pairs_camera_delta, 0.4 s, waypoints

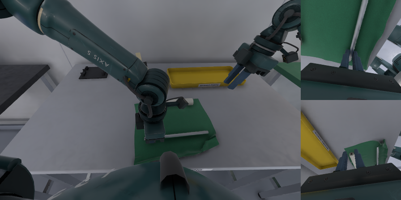R 287 -61 433, -26 68 69, 1 71 -70, 22. L 5 121 395, 0 70 71, 12 71 -70, 11. Base. Head 8 45. Camera 390, 0 -70 -71

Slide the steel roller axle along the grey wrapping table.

R: position x=+0 y=+0 z=+0 | L: position x=+0 y=+2 z=+9 rotation rx=+0.2 ry=+0.4 rz=+0.1 grip=-11 | base forward=+0 left=+0 turn_left=+0.0
